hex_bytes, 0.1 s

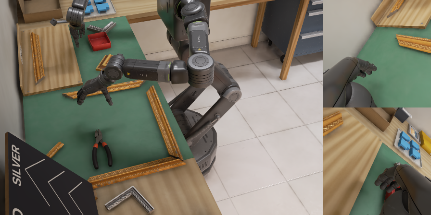R -432 1030 1588, 0 100 0, -27 0 96, 61, tips 15 9 124, 21 85 125, 4 84 125, -13 85 122, -28 87 109. L -265 1000 1104, 0 100 -1, 98 0 -22, 96, tips 15 12 123, 21 -106 124, 4 -107 125, -13 -107 122, -28 -103 103. Base. Camera 1109, 0 69 73, 100 0 0

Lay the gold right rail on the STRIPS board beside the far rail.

7FB7FA7FC8008008005E98008008008008008008008008008008008008008008007FD8087FF8008008000008008008008008008008008008008008008008008008007BF8BB801
